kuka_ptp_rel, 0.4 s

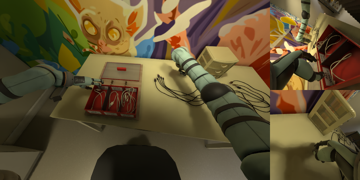R joints 72 28 -34 41 63 -120 147, 665 -312 15, 1 13 -99, -2 -99 -13, 0, tips 27 65 79, 24 92 102, 5 34 54. L joints 37 86 -32 124 106 -43 -29, 468 235 128, 33 -5 -94, -24 96 -13, 47, tips 17 -20 105, 18 -73 106, 3 -86 105. Torso joints 171. Base. Head 2 44. Camera 187 4 532, 55 2 -84, 3 -100 -1

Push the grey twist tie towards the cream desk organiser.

R: PTP_REL {A1 0.16, A2 -0.27, A3 -0.30, A4 -0.89, A5 -0.43, A6 0.99, A7 -0.54}
L: PTP_REL {A1 0.08, A2 -0.07, A3 -0.04, A4 -0.06, A5 0.00, A6 -0.08, A7 0.04}
L: GRIP(46.5)
